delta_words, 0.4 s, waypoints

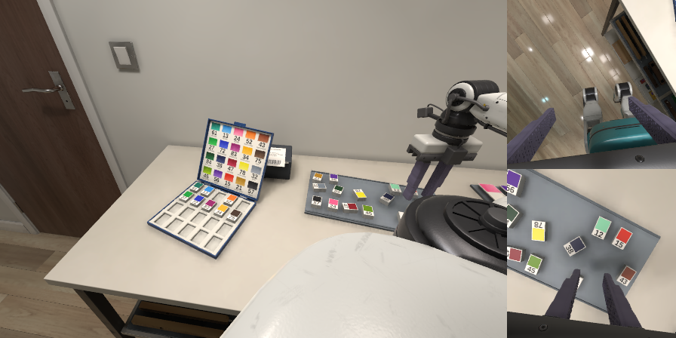R 436 402 459, -1 100 0, 100 1 2, 40. L -236 158 -45, 0 100 0, 57 0 82, 128. Base. Head -55 35. Camera 476, 0 57 82, 100 0 0

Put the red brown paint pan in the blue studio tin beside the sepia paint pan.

R right 77 down 18 away 1 cw 22 L right 0 tipaway 0 E500500
